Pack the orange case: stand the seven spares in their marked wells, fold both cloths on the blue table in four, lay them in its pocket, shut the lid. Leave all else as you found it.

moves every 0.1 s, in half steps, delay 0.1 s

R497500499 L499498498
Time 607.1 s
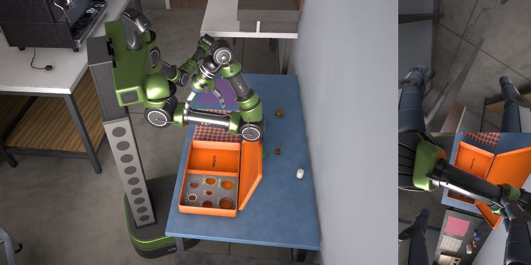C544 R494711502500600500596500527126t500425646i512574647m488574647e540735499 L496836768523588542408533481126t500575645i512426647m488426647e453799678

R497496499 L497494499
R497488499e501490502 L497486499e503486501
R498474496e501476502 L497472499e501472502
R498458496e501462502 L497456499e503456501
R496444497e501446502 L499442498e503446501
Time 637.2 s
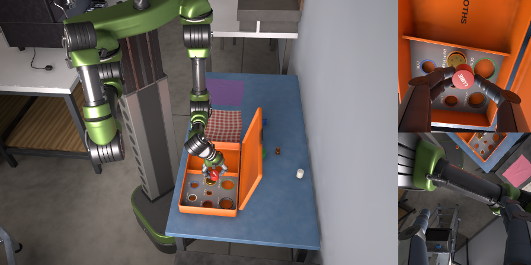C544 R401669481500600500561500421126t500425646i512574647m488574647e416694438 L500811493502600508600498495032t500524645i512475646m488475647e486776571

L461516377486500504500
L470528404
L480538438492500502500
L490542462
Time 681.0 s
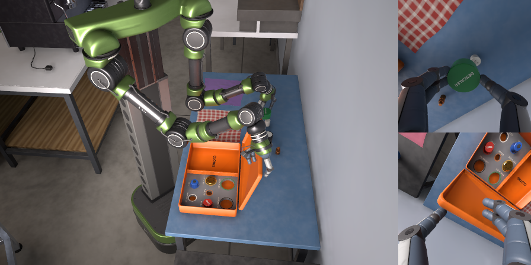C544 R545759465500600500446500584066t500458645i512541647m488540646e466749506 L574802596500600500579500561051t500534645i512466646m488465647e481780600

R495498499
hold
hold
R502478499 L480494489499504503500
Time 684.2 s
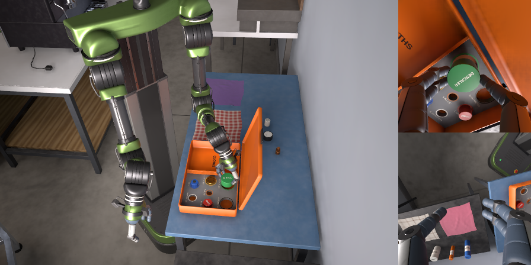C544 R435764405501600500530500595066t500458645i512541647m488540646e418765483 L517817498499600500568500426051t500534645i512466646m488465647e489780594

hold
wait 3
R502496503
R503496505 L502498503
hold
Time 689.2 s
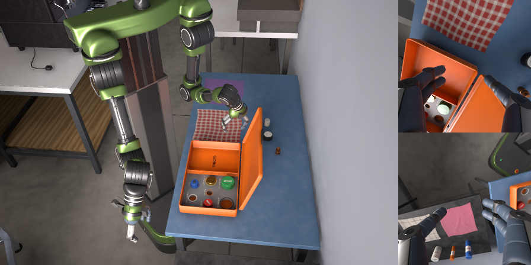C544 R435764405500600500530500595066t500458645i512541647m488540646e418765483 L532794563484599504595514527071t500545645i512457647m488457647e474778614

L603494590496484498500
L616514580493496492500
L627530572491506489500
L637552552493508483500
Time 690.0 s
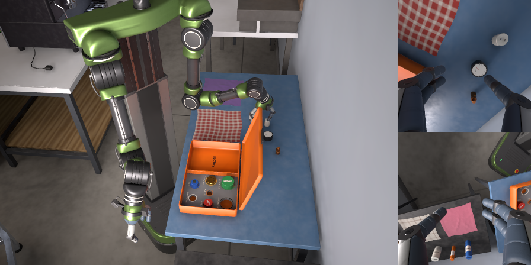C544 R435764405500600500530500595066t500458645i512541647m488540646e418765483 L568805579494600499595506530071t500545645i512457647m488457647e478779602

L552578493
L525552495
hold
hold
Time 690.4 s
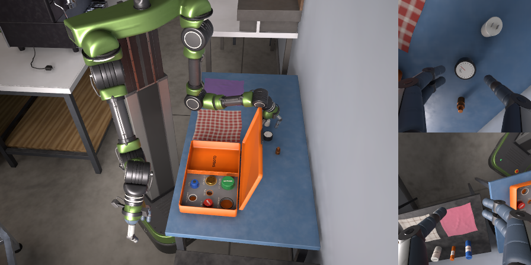C544 R435764405500600500530500595066t500458645i512541647m488540646e418765483 L577817578499600500595501531071t500545645i512457647m488457647e481780601

hold
hold
L499500503
L499502503t500495500i500504500m500504500
L499510503i500505500m500505500
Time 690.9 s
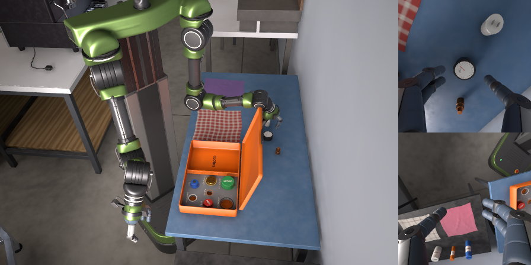C544 R435764405500600500530500595066t500458645i512541647m488540646e418765483 L577818578500600500595500531071t500545645i512457647m488457647e481780601

L498522501t500494500i500505500m500505500
L498534501t500495500i500505500m500505500
L500540500499500498500t500495500i500505500m500505500
L498542501t500495500i500505500m500505500
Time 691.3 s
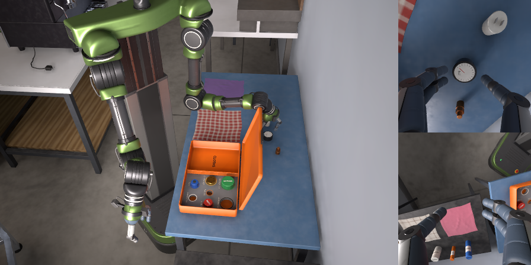C544 R435764405500600500530500595066t500458645i512541647m488540646e418765483 L577821577499600500595500530059t500538645i512463647m488463647e480779601

L498538501t500495500i500505500m500505500
L499526503t500495500i500505500m500505500
Lt500495500i500505500m500505500
Lt500501500i500505500m500505500
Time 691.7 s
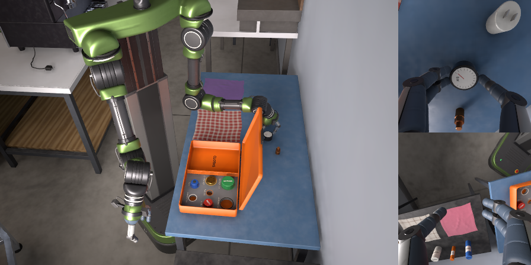C544 R435764405500600500530500595066t500458645i512541647m488540646e418765483 L577827578500600500595500530048t500533645i512468647m488468647e479779602

Lt500497500i500503500m500503500
Lt500490498i500507498m500507498
Lt500483496i500510498m500511498
Lt500483495i500511497m500512497
L498500501t500483495i500512497m500513497
Lt500483496
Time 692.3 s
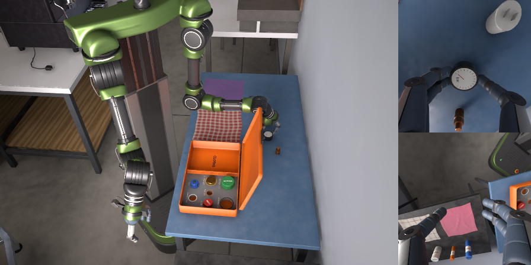C544 R435764405500600500530500595066t500458645i512541647m488540646e418765483 L577827578500600500595500531045t500531645i512469646m488469647e479779602

Lt500484496i500513497
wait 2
L497478502500502500500
L488452503499506503500
L465414504500516507500
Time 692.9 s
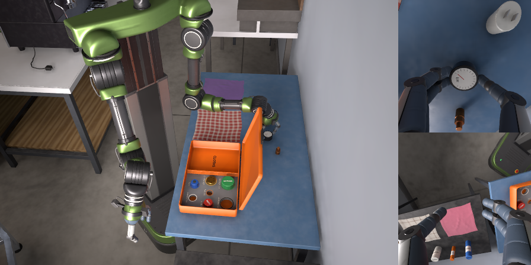C544 R435764405500600500530500595066t500458645i512541647m488540646e418765483 L576826578500600500595500530045t500531645i512469646m488469647e479779602

L439388506498526513500
L410378504496534521500
L389380500495536524500
L370394488496528528500
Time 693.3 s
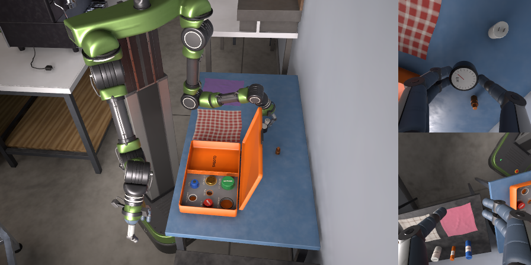C544 R435764405500600500530500595066t500458645i512541647m488540646e418765483 L564807578491600499599509515045t500531645i512469646m488469647e475779603

L361410472498516529500
L356436452502500527500
L362458434504488523500
L372478420505486516500
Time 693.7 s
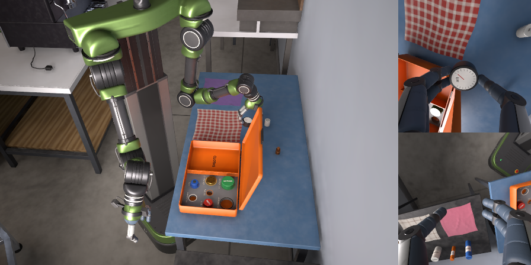C544 R435764405500600500530500595066t500458645i512541647m488540646e418765483 L545796573479598499597521509045t500531645i512469646m488469647e472778606

L387492409503492510500
L398500397498508501500
L409506388493524495500
L421506380484546488500
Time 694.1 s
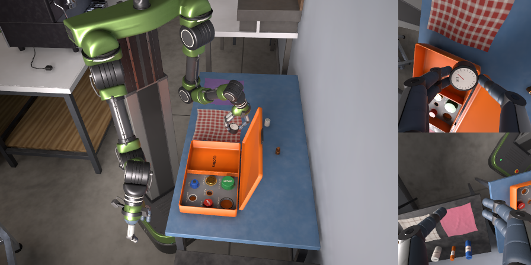C544 R435764405500600500530500595066t500458645i512541647m488540646e418765483 L527794558475597501596524511045t500531645i512469646m488469647e474778613

L434506374480562486500
L448504375478576485500
L461506374479580484500
L474512367481582483500
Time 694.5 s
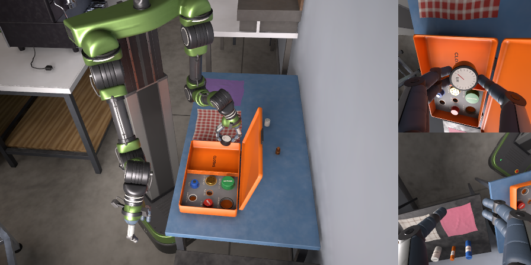C544 R435764405500600500530500595066t500458645i512541647m488540646e418765483 L517796536484599499595515472045t500531645i512469646m488469647e482778613

L481520356484578484500
L486532344489566485500
L489542335495552487500
L492548331497540488500
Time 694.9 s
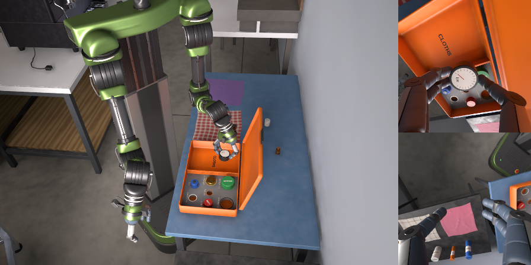C544 R435764405500600500530500595066t500458645i512541647m488540646e418765483 L515799516491600498580506440045t500531645i512469646m488469647e486780606

L494550330500536488500
L494552335500534488500
L495552341499536491500
L496552366498532492500
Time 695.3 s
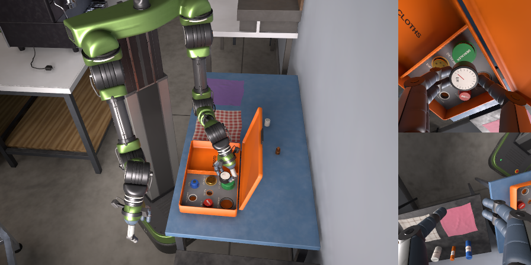C544 R435764405500600500530500595066t500458645i512541647m488540646e418765483 L514809486497600500565502424045t500531645i512469646m488469647e491778581

L497554395499526494500
L499556431498518497500
L499554459498512497500
L501538481
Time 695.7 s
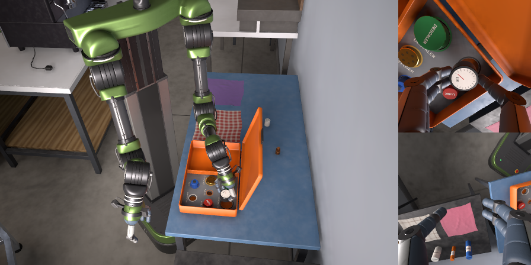C544 R435764405500600500530500595066t500458645i512541647m488540646e418765483 L514817472500600501555501416045t500531645i512469646m488469647e492776571

L500522493
hold
hold
hold
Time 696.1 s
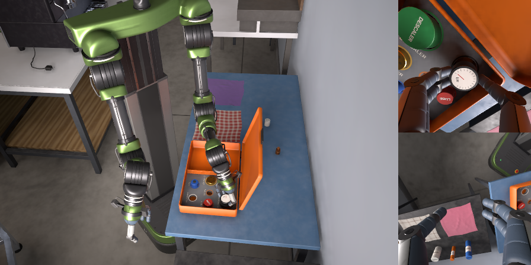C544 R435764405500600500530500595066t500458645i512541647m488540646e418765483 L514820471501600500554500416045t500531645i512469646m488469647e492776571

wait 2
L502502503
L504506502
L505510504
L504512502
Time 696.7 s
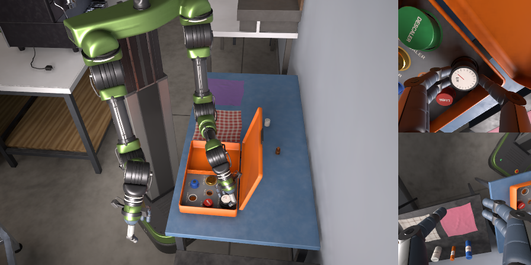C544 R435764405500600500530500595066t500458645i512541647m488540646e418765483 L514821471500600500554500416045t500531645i512469646m488469647e492776571

L502512503
L502512503
L502512503
L501512502
